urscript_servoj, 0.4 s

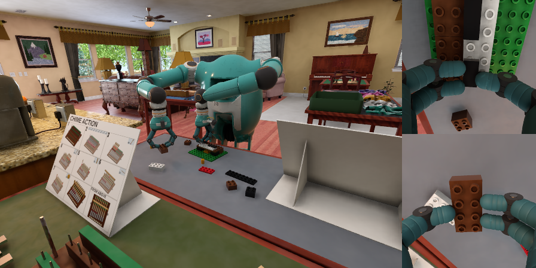R joints 76 47 -65 84 80 -88 -87, 522 -175 81, 1 0 -100, -75 66 -1, 25, tips 0 -23 130, 12 19 131, -12 19 131. L joints 94 24 -89 103 -96 74 76, 337 -49 52, -1 0 -100, 93 -38 -1, 10, tips 0 15 129, 12 -12 130, -12 -11 131. Torso joints 481. Base. Camera 1238 314 436, -87 -36 -33, -37 93 -4
servoj([1.3303, 0.8278, -1.1287, 1.4702, 1.3930, -1.5279, -1.5222]) # right
rq_move(205) # right
set_thumb([0.000, -0.023, 0.130]) # right
set_index([0.012, 0.019, 0.131]) # right
set_middle([-0.012, 0.019, 0.131]) # right
servoj([1.6363, 0.4202, -1.5526, 1.7906, -1.6743, 1.2983, 1.3262]) # left
rq_move(236) # left
set_thumb([0.000, 0.015, 0.129]) # left
set_index([0.012, -0.012, 0.130]) # left
set_middle([-0.012, -0.011, 0.131]) # left
set_torso([0.481])
set_base([0.000, 0.000, 0.0000])

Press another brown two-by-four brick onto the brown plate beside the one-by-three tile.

servoj([1.3519, 0.7337, -1.1452, 1.5156, 1.3715, -1.5435, -1.5056]) # right
rq_move(235) # right
set_thumb([0.000, -0.011, 0.124]) # right
set_index([0.012, 0.010, 0.127]) # right
set_middle([-0.012, 0.010, 0.127]) # right
rq_move(255) # left
set_thumb([0.000, 0.006, 0.124]) # left
set_index([0.012, -0.006, 0.128]) # left
set_middle([-0.012, -0.004, 0.127]) # left
set_base([0.000, 0.000, 0.0001])
